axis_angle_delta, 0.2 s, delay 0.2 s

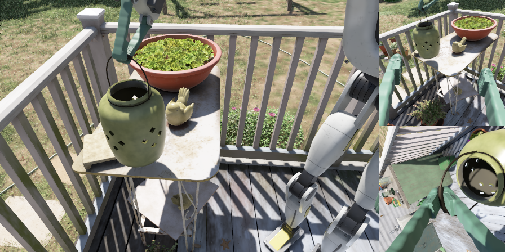R 604 -385 1154, 69 33 -65, -58 -28 -76, 0. L 517 122 1155, -2 -97 -24, -97 8 -24, 124. Camera 819 101 1386, -48 -59 -64, -77 64 -2

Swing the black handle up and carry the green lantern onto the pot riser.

right position: 2.8 -8.0 -1.3; rotation: -0.18 0.35 -0.92 6.8
left position: -0.1 0.0 0.0
